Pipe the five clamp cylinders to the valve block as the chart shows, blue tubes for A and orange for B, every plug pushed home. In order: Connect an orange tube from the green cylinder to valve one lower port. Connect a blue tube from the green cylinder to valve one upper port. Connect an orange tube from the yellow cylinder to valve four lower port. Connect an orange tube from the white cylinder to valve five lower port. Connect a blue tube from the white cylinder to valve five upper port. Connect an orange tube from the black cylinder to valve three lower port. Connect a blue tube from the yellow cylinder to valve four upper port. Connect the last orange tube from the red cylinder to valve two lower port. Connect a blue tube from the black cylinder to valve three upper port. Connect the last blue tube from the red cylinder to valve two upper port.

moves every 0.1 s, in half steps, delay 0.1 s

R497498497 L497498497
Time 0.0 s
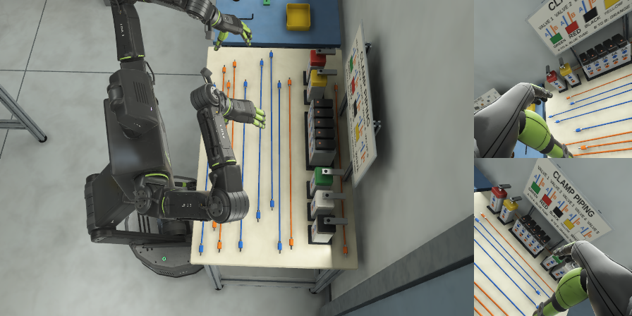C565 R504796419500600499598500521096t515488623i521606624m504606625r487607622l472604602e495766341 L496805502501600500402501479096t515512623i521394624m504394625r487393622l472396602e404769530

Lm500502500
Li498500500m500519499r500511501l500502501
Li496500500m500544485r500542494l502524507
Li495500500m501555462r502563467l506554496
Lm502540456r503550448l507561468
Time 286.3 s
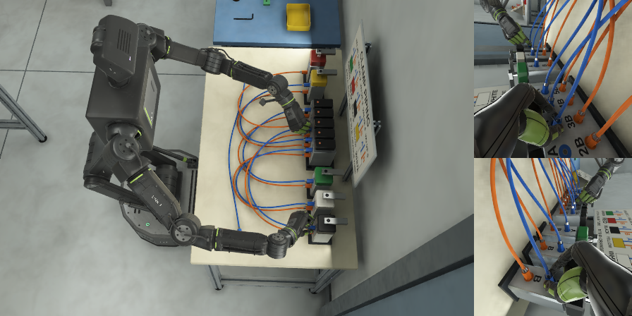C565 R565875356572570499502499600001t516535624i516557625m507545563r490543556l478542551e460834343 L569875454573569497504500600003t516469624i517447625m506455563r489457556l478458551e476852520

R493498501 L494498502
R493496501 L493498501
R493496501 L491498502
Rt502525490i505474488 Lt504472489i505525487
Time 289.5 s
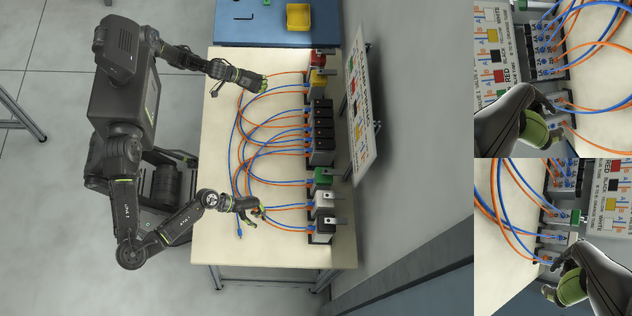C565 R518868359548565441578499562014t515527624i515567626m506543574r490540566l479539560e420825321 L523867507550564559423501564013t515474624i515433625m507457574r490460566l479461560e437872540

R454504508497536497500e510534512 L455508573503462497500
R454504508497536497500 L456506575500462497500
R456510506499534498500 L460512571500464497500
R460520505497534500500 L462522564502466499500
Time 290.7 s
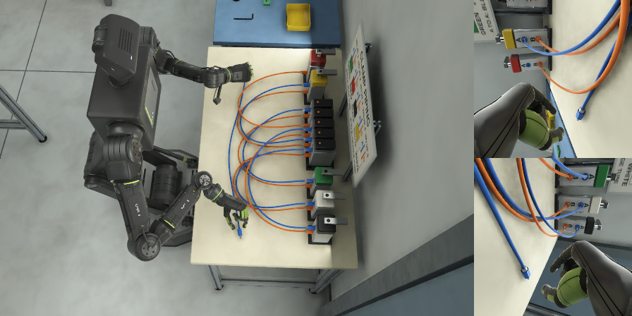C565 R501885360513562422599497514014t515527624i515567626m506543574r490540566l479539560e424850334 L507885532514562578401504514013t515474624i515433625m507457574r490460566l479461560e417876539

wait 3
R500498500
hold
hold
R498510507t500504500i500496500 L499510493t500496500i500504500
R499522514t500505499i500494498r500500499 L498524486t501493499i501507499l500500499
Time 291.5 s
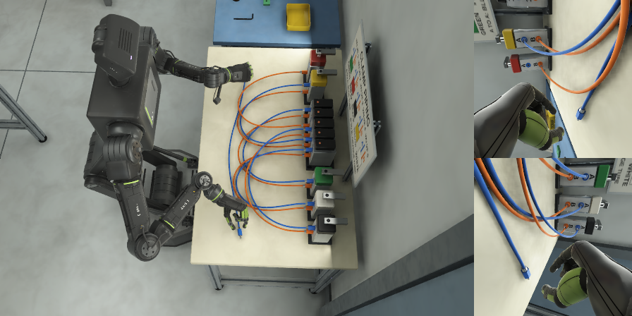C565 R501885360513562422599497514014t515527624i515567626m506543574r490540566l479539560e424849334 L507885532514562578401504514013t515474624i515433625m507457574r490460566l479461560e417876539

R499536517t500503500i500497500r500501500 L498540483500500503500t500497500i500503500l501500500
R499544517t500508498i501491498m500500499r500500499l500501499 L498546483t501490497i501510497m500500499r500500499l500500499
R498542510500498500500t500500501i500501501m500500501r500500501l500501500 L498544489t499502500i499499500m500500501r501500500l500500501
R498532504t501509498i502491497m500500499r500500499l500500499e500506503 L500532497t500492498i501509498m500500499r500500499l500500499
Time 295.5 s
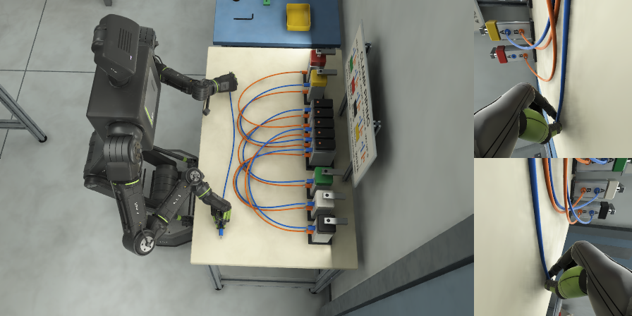C565 R484898363499562421600497496000t513536626i516555627m506545565r490543558l478540553e417858340 L491898529505562578400503504000t515464625i516445626m507456566r490458558l478459553e403877535

hold
L502500499
R501500502
hold
R500500500
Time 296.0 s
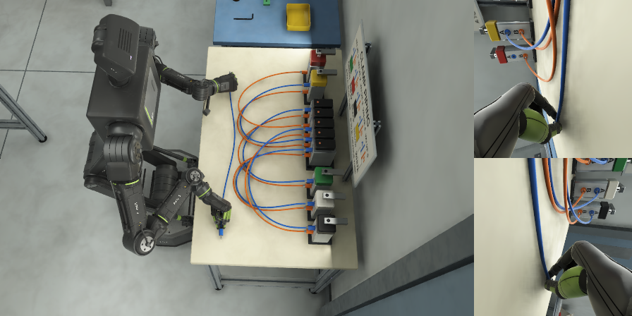C565 R484898364499562421600497496000t513536626i516555627m506545565r490543558l478540553e417859340 L491898529505562578400503504000t515464625i516445626m507456566r490458558l478459553e403877535

hold
hold
L501500502t501497499i501503499m500500502r500500502l500501501
L501500504t500504500i499495500m500502504l501502503
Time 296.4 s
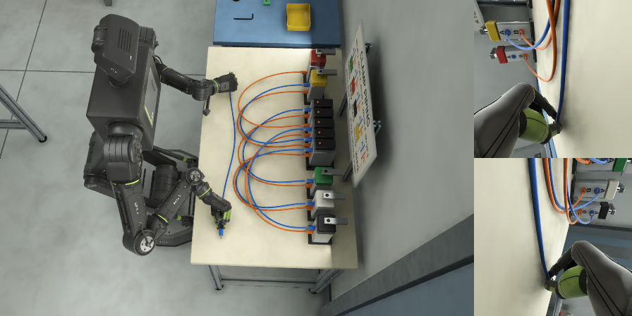C565 R484898364499562421600497496000t513536626i516555627m506545565r490543558l478540553e417859340 L491898529505562578400503504000t515464625i516445626m507456566r490458558l478459553e403877535

Lt500508500i499489500m500500504r500502506l500501503
R502500499500500503500 Lt500508500i499488500m500500502l501502503
R503496500502500514500i502489497m500499501r500499501 Lt500508500m500500502r500501505l501501503
R504494499501502528500t503514496i502488496r500499500e528498502 L500498503t501505500i500497500m500500502
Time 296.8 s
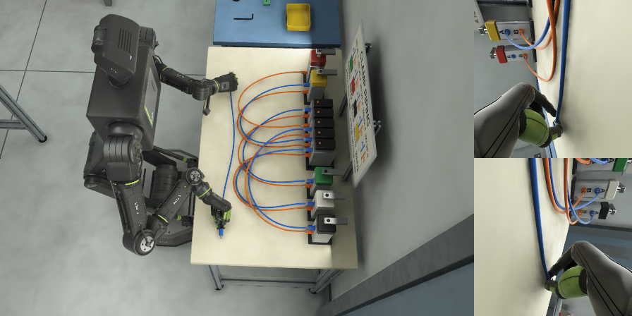C565 R484898363498562421600499496000t513536626i516555627m506545565r490542558l478540553e418858340 L492898530505562578400503504011t514472624i515434626m507456570r491460564l479461557e403877535

R504494499500500534500t502511497i501490497 L503498516t501504500
R506492500501500536500t502512497i501491497 L505500527t501500500m500500502l500500501
R504492502501500536500t502512497 L503500521
R504494502501500536500r500500501l501500501 Lt501498500m499500502
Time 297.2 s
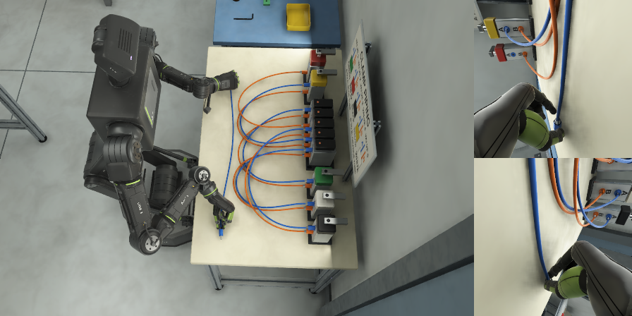C565 R485897363484560422598521496000t513536626i516554626m506544566r490542558l478540553e424858341 L492898532505562578400503504016t515476624i515433626m507456572r491460566l479462559e403876537

R504494502501500536500 Lt501498500
R503494500502500533500 Lm500500501l500499500
R503496500501500520500 Lt501498500
L500500500
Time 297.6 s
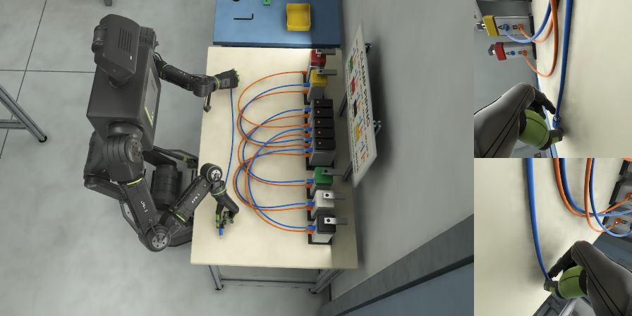C565 R485896363469555423589546497000t513535626i516553626m506544566r490542559l479540554e430859344 L492898533505562578400503504014t515474624i515433626m506456574r490460566l479461559e402876538

hold
hold
R498500501499500490500 L498500501500500497500t501497500i500504500
R496500501499500480500 Lt501495500i500506500
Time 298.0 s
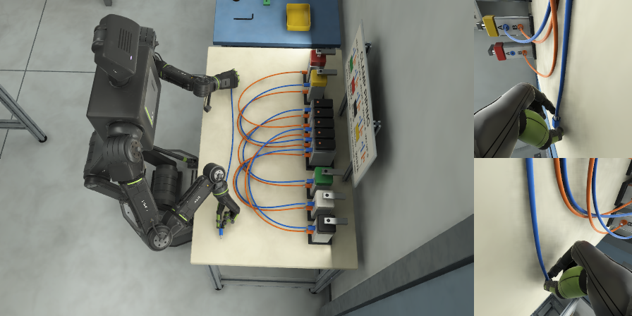C565 R485896363467554423587548497000t513535626i516553626m506544566r490542559l479540554e431859345 L492898533505562578400503504013t514473624i515433626m507457574r490460566l479461559e402876538

Rt502514496 L498500501500500497500t501495500i500506500
R498498501500500494500i501492497 Lt501495500i500507500
Rr500500499 Lt501495500i501507500
Lt501495500i501507500
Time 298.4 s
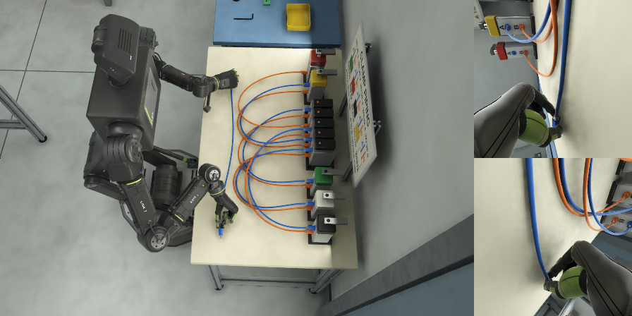C565 R485896364472557423592540496000t513535626i516553626m506544566r490542559l479540554e429859344 L492898533506562579400505504006t514469624i515440626m507457574r490460566l479461559e402876538

R500500500t502508497i500497499m500500502r500500501l500500501 Lt502498499i501504498
R500502500t502499499i499509501m500500505r500500502l501499502 Lt502493498i502508497m500500499r500500498l500500499
R500504500499500498500t502493499i498516501m500500506r500497504l501498503 Lt502488496i502513495m500500497r500500497l500500497
R498502501499500493500t502493499i499515499m500500506r500497504l501498503 Lt502487496
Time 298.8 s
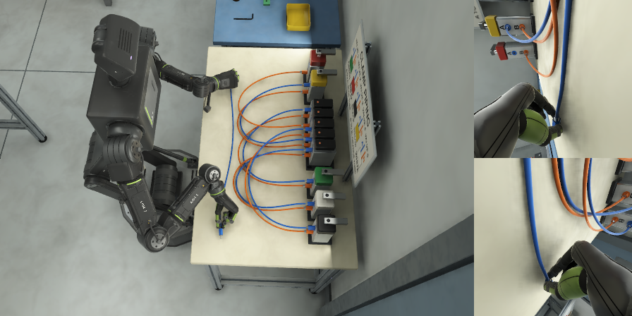C565 R485897363472557423592540496001t514533625i516556627m506543570r490541561l479540555e428859344 L492898533506561579400505504003t514468624i516443626m507456574r491460565l479461559e402876538

R496500501500500484500i499511497r500499503l500500502 Lt502487496i502513495m500500497r500500497l501499497
R494500500500500476500i500509498r500500502l500500502 Lt502491498i502509497m500500497r500500497
R496500495499500472500t500499500 Lt501492498i501508497m500500497l501499498
R495500491498500470500i500504500r500501501l500500501 Lt501493498i501507498m500500497r499500497l500500498
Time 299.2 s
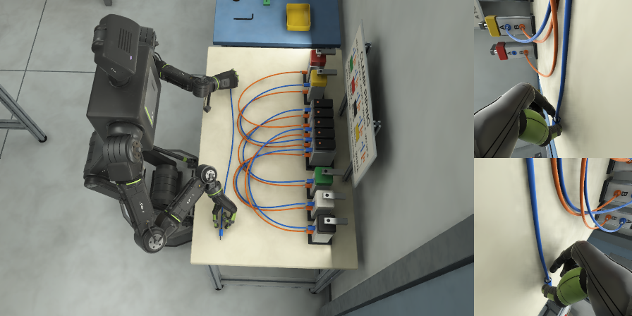C565 R485897363480560422596527496014t516527625i515569624m506544574r490539565l479538558e424859342 L492898533506561579400505504002t514467624i516443626m507456570r491460562l479460555e402876538

R495500488499500472500r500501501l500501501 Lt501492498m500500497l500500498
R495500485498500473500i500497501 Lt502494498i501506498m500500497r500499498
R497502487498500476500i500496501
R497504490500500479500t500506500i500498501 Lr500498499
